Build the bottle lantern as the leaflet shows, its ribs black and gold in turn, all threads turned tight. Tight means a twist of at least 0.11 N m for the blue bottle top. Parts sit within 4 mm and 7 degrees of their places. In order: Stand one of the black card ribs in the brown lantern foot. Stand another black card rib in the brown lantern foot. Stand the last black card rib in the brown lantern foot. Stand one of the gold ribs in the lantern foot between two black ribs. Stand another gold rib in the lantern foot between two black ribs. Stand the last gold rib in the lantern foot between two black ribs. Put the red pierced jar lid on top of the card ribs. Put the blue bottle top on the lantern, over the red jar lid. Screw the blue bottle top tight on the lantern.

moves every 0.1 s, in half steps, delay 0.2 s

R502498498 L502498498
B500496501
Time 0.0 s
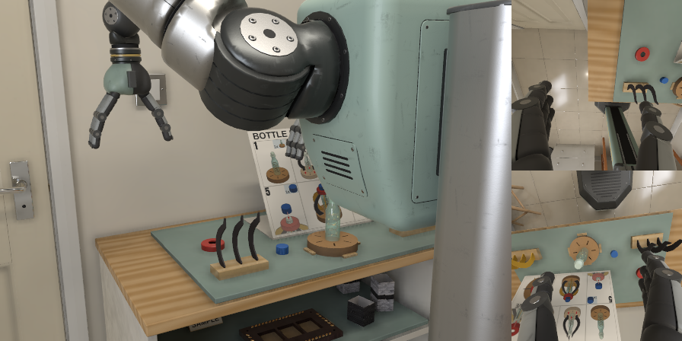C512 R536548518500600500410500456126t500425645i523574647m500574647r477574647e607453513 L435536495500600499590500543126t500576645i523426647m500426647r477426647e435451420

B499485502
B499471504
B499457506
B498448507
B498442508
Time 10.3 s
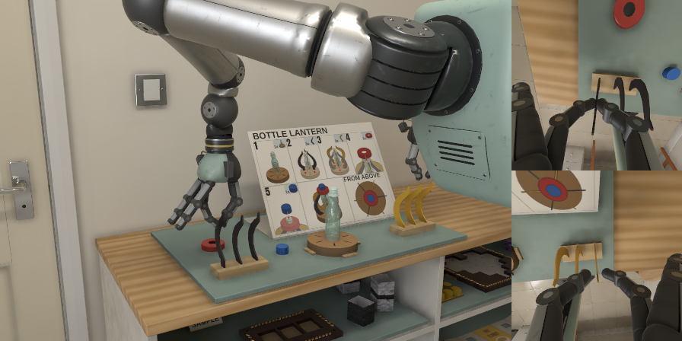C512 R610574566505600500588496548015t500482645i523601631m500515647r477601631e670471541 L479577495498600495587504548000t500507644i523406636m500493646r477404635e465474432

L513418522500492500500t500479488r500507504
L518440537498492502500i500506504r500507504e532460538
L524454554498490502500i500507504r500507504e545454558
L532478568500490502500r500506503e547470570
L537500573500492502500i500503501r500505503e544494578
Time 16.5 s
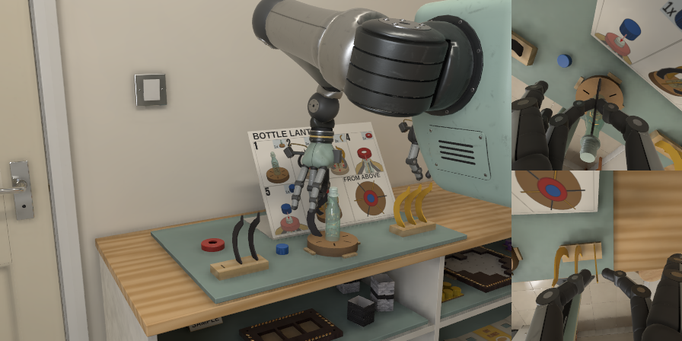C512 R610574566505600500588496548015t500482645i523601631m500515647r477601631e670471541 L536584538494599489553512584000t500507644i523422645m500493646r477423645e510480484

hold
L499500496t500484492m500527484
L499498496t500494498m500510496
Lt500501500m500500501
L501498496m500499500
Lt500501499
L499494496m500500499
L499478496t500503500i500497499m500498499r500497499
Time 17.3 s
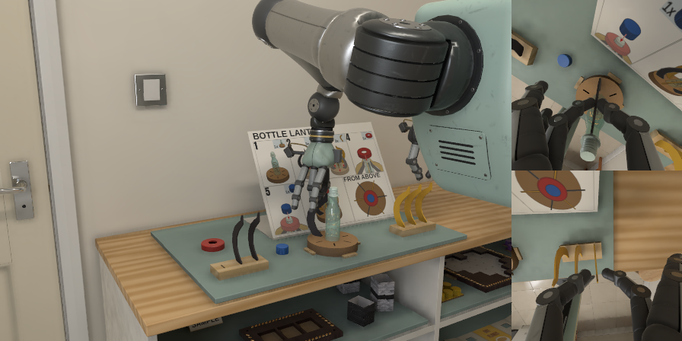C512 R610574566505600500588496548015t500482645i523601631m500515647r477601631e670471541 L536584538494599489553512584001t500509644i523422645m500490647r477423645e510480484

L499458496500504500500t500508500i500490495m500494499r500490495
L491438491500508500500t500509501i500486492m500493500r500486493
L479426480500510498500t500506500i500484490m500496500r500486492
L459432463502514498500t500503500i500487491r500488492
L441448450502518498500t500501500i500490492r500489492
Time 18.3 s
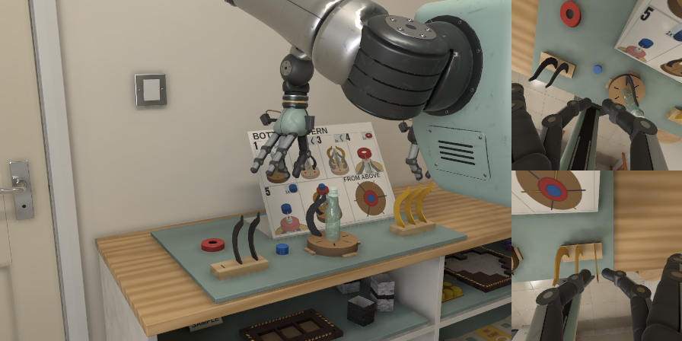C512 R610574566505600500588496548015t500482645i523601631m500515647r477601631e670471541 L514560521495600493573508568015t500517645i523398630m500485646r477399630e489461461

L416506432501524496500
L419514434500522498500
L426524442500518498500
L446538457500514498500
L468548473500508498500
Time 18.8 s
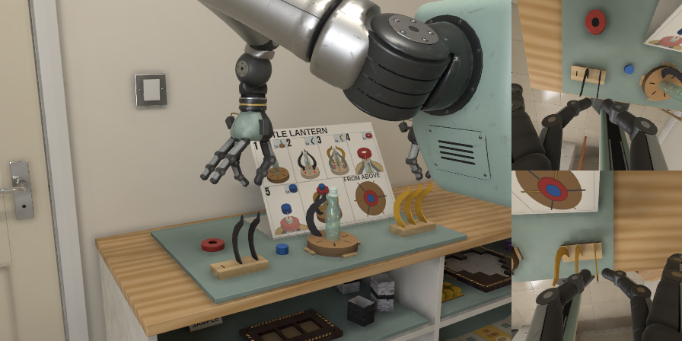C512 R610573566505600500588496548015t500482645i523601631m500515647r477601631e670471541 L492563503497600495586505550015t500517645i523398629m500485646r477398629e472463440

L486544488500504500500
L497532495e491530509
L502514498e493522507
hold
hold
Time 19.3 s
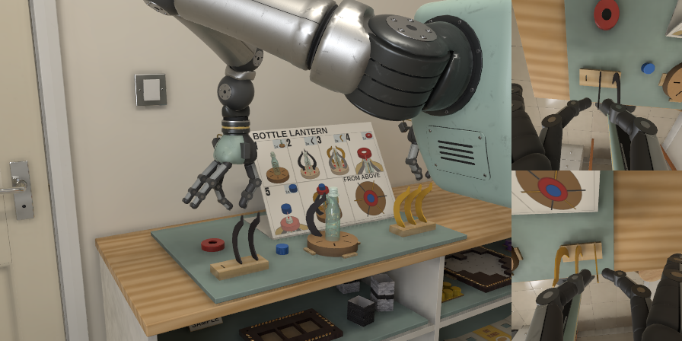C512 R610574566505600500588496548015t500482645i523601631m500515647r477601631e670471541 L487573499498600496588504547015t500517645i523398629m500485646r477398629e468470438

hold
L500498498
hold
hold
L502498500
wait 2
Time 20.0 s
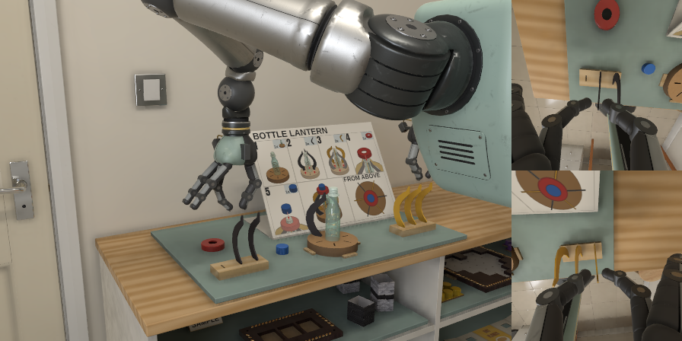C512 R610574566505600500588496548015t500482645i523601631m500515647r477601631e670471541 L487573499498600496588504547015t500517645i523398629m500485646r477398629e468470438

hold
L500516498
L502534500
L502544500
L500542500e497534518
L500532498e494534511
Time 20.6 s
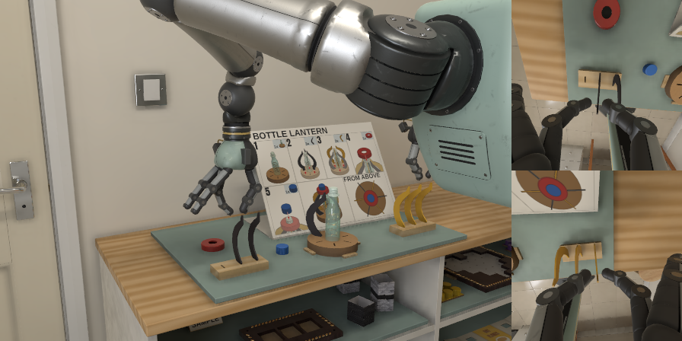C512 R610573566505600500588496548015t500482645i523601631m500515647r477601631e670471541 L488578500498600496588504547015t500517645i523398629m500485646r477398629e468473440

L500518498500500500500e495526507
L500506498e497516506
Le501506506
hold
hold
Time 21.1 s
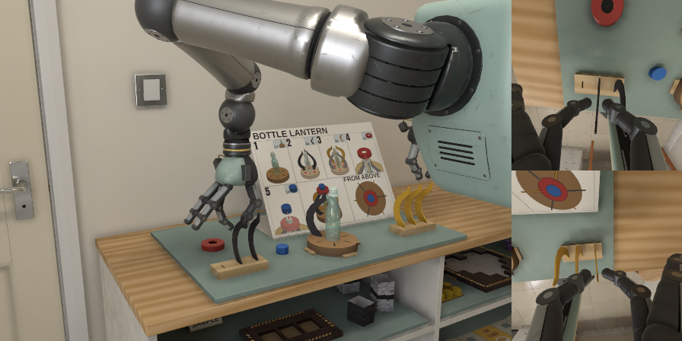C512 R610573566505600500588496548015t500482645i523601631m500515647r477601631e670471541 L487584500498600495588504547015t500517645i523398629m500485646r477398629e466479441

L500500498t500497500m500503500
Lt500496500m500504500
L501500496
Lt500496500m500504500
Lt500496500m500504500
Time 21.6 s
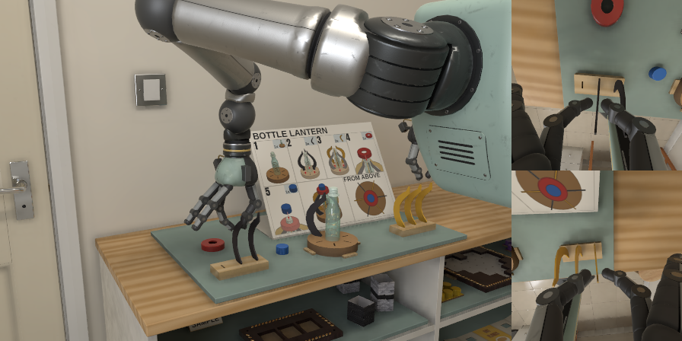C512 R610574566505600500588496548015t500482645i523601631m500515647r477601631e670471541 L487585500498600495588504547009t500514645i523398629m500488646r477398629e466479441

Lt500496500m500504500
Lt500496500m500504500
L500494498500498500500t500496500m500504500
L500476498500492500500t500499500m500501500
L502454498500484500500t500492496i500502502m500514493r500503502
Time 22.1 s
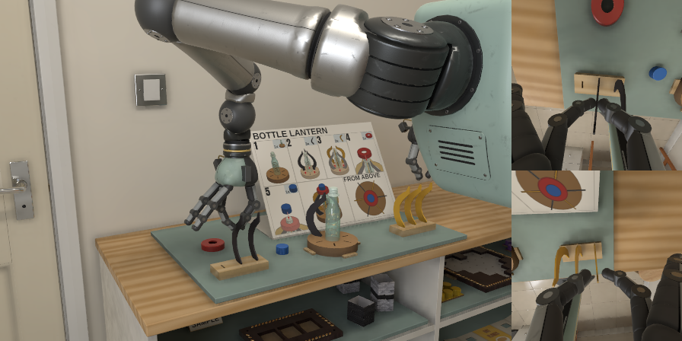C512 R610574566505600500588496548015t500482645i523601631m500515647r477601631e670471541 L487584500498600495588504547001t500510645i523398629m500492647r477398629e466478441

L507442495500474502500t500484491i500505504m500526484r500506505
L513442492500462502500t500478487i500506505m500533478r500506505
L525460486500448500500i500506505r500506505
L535480481500438500500i500506505r500506505e502494498
L540490480498434502500t500480489i500507505r500507505e509482506
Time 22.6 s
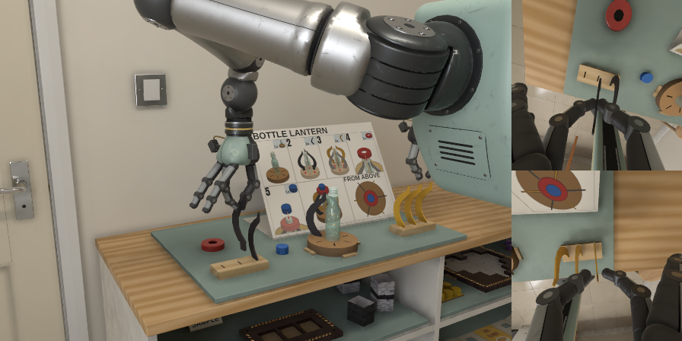C512 R610573566505600500588496548015t500482645i523601631m500515647r477601631e670471541 L490572499499600495570505572000t500508644i523403634m500494646r477404634e466474437

L542492480498432502500i500507504r500507504e509484508
L543492485500430500500i500507504r500507504e503498507
L545494487500428500500i500507504r500507504e501506508
L544498491498430500500i500507504r500507504e502508512
L543498495498432500500i500507504r500507504e510494516
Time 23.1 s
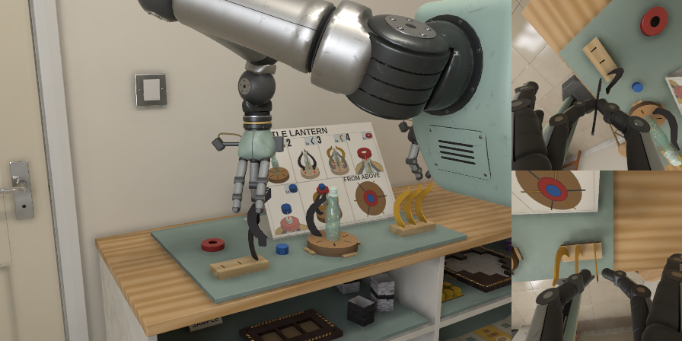C512 R610573566505600500588496548015t500482645i523601631m500515647r477601631e670471541 L502570494501600494511506599000t500508644i523413640m500494646r477414641e467472438

L545498499498428500500i500507503r500506503e513488518
L546498501498428500500e511494520
L550500506498428498500
L549504512498428498500
L548506518498430500500
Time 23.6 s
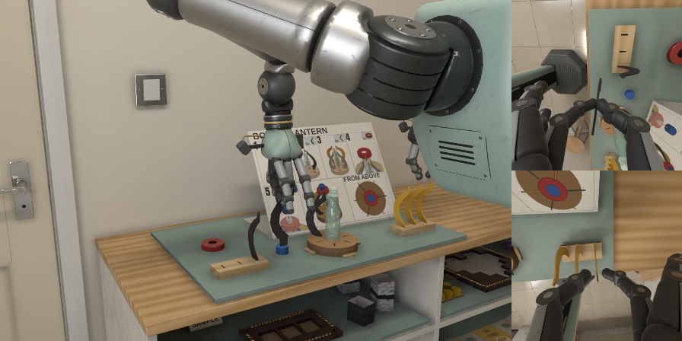C512 R610573566505600500588496548015t500482645i523601631m500515647r477601631e670471541 L515570495506600494447508585000t500508644i523422645m500494646r477421645e470471443

L549506522498430498500
L552508527498430498500
L552510531498430498500e522514542
L550510539500440498500
L547512546500450498500
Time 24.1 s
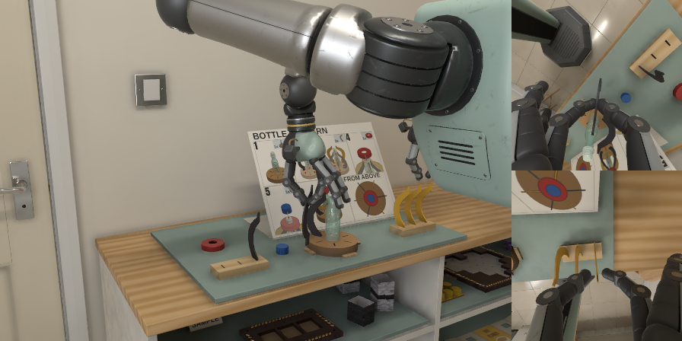C512 R610574566505600500588496548015t500482645i523601631m500515647r477601631e670471541 L529572502510599497406510533000t500508644i523422645m500494646r477421645e474475453

L547514558500464498500
L546516564500478498500
L536512552500490500500
L519506531502496500500
L506502511
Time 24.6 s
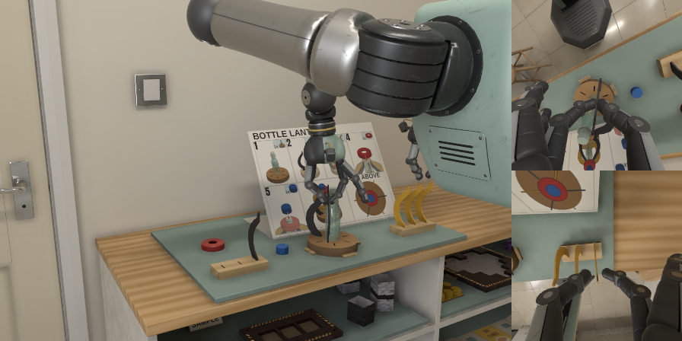C512 R610574567505600500588496548015t500482645i523601631m500515647r477601631e670471541 L541576518511599499401511504000t500508644i523422645m500494646r477421645e484480467

hold
hold
hold
L500498498
hold
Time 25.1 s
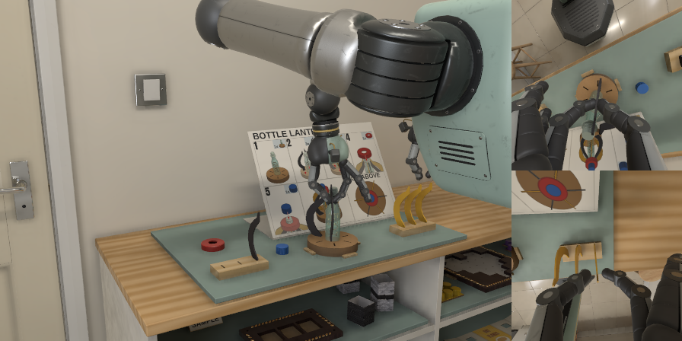C512 R610573566505600500588496548015t500482645i523601631m500515647r477601631e670471541 L542577520511599500401511503000t500508644i523422645m500494646r477421645e485481468

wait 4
L499500496
hold
hold
hold
L504504499
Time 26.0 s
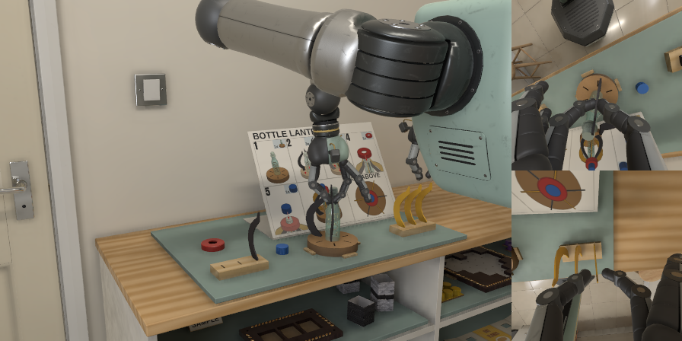C512 R610574566505600500588496548015t500482645i523601631m500515647r477601631e670471541 L542577520511599501401511503000t500508644i523422645m500494646r477421645e485481468

L510510500
L510508500
L506504499
L504502499
hold
hold
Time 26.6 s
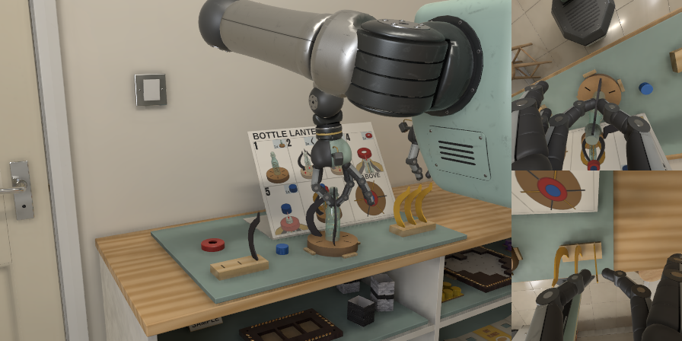C512 R610574566505600500588496548015t500482645i523601631m500515647r477601631e670471541 L544579520511599501401511503000t500508644i523422645m500494646r477422645e487482470

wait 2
L498500498
L498502498
L500506498
L501508496
L499506496
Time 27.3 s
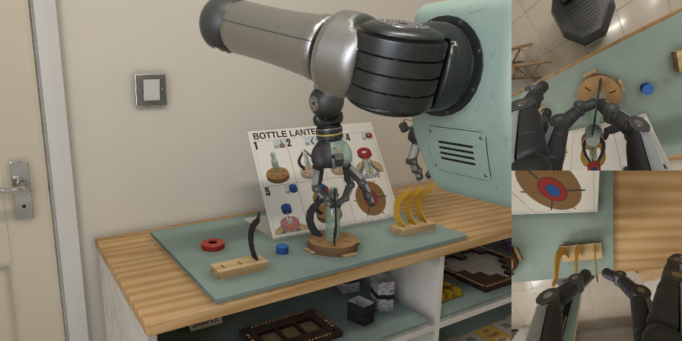C512 R610574566505600500588496548015t500482645i523601631m500515647r477601631e670471541 L544580520511599501401511503000t500508644i523422645m500494646r477421645e487483470

hold
hold
L500498498
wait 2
L498506498
L499516496e507506507
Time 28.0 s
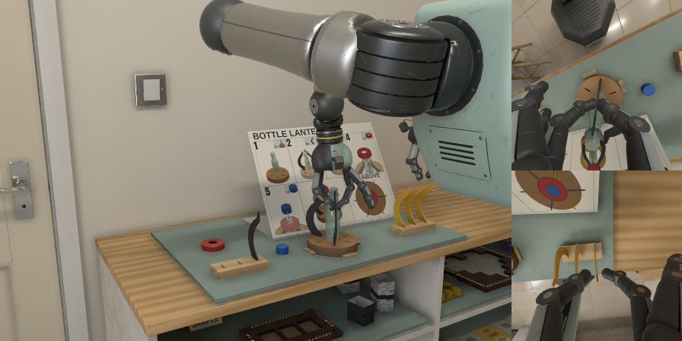C512 R610574566505600500588496548015t500482645i523601631m500515647r477601631e670471541 L544581520511599500401511503000t500508644i523422645m500494646r477421645e487483471

L501518496
L500514498500500500500
hold
hold
hold
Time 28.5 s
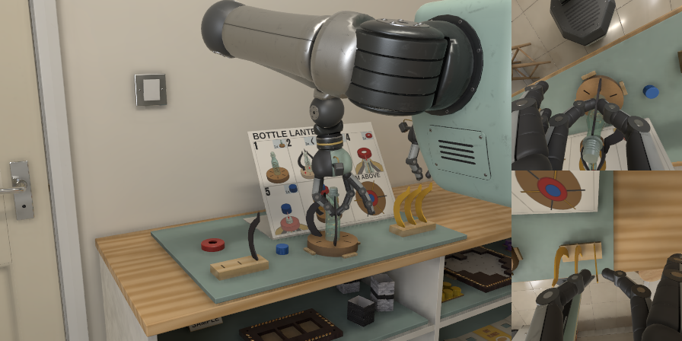C512 R610574566505600500588496548015t500482645i523601631m500515647r477601631e670471541 L544584520511599500401511504000t500508644i523422645m500494645r477422645e487484472

hold
L499500496t500487494m500522488
L499498496t500497499m500506498
Lt500501500m500499500
hold
Lt500501499
L498494498500502500500m500500499
L498476498500510500500t500504500i500498499m500497500r500498499
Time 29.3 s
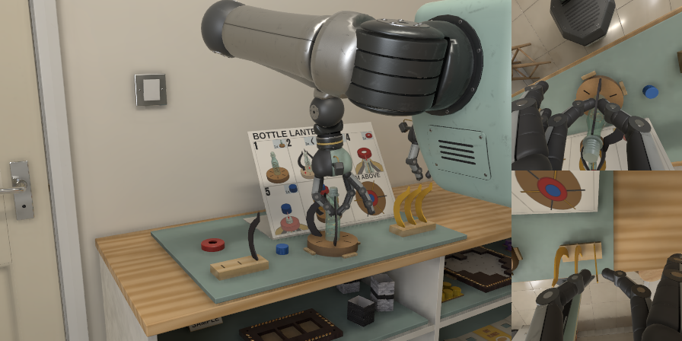C512 R610574566505600500588496548015t500482645i523601631m500515647r477601631e670471541 L544584520511599500401511503001t500510644i523422645m500491646r477422645e487484471

L498452498500520500500t500507501i500489495m500493500r500489494
L493434495500536500500t500508501i500486492r500486492
L485426490502550500500t500504501i500484490r500486492
L474438486502560500500i500485490r500488491e502446478
L464456482500566502500i500489492r500490492
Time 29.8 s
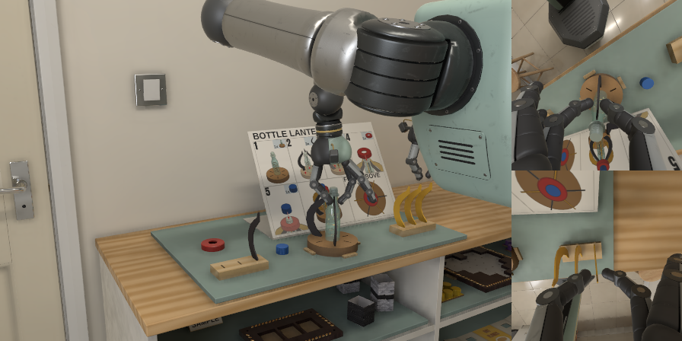C512 R610574566505600500588496548015t500482645i523601631m500515647r477601631e670471541 L543573520511599498404511525013t500516644i523412639m500486646r477411639e487475468

L457464481500570502500i500493495r500492494
L455466480502572500500
L455470480502572500500i500497497
L455474479502572502500
L453478478502570502500e500468476
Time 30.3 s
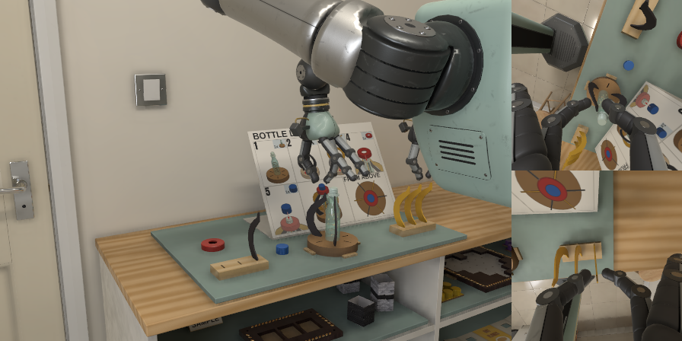C512 R610574566505600500588496548015t500482645i523601631m500515647r477601631e670471541 L532561516507600494438509578015t500517645i523400631m500484646r477398629e486464461

L453482480502572500500i500497497e500470476
L452490482502572500500i500497498
L451496480502572500500
L451500480502572500500
L450504482502572500500
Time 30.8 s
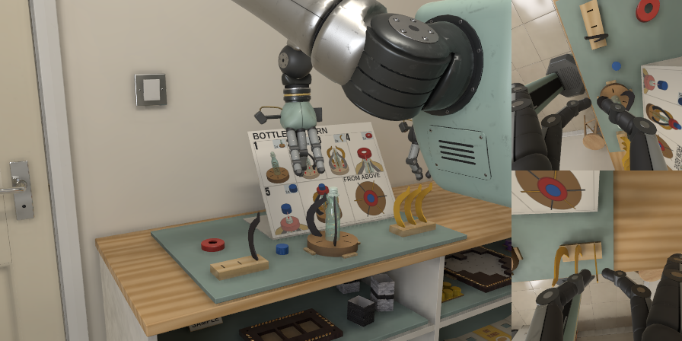C512 R610574566505600500588496548015t500482645i523601631m500515647r477601631e670471541 L519557511502600493502507600015t500517645i523399631m500484646r477398629e484457453

L448512483502572498500
L446518483502572498500e479512480
L446524483500570500500e478518484
L448530483500566500500e474526486
L458538487502554498500e471536491
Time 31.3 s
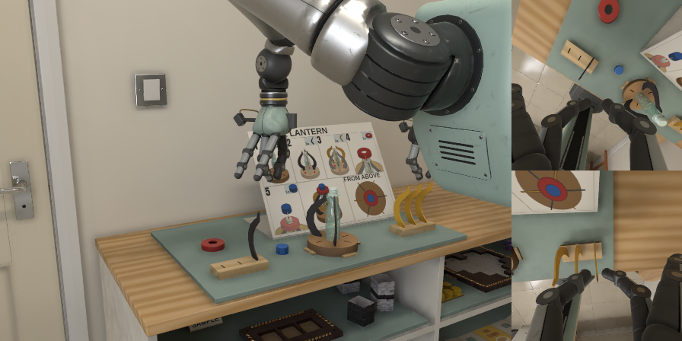C512 R610574566505600500588496548015t500482645i523601631m500515647r477601631e670471541 L505560507499600494564505576015t500517645i523398629m500484646r477398629e479458446

L469546491502540498500e478538500
L485542495500522500500e485536508
L495534495e486538510
L500516498e491524507
hold
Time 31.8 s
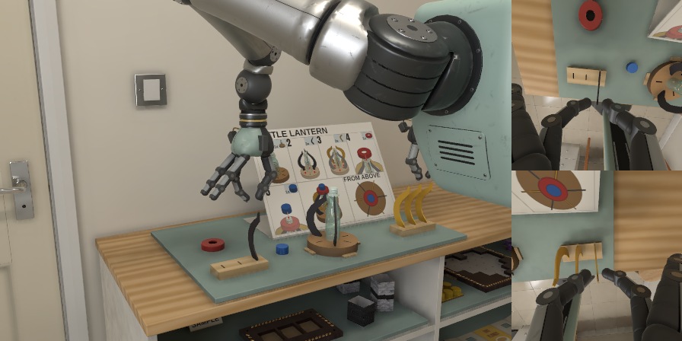C512 R610574566505600500588496548015t500482645i523601631m500515647r477601631e670471541 L496572505498600495588504547015t500517645i523398629m500484646r477398629e473467445

hold
hold
hold
hold
hold
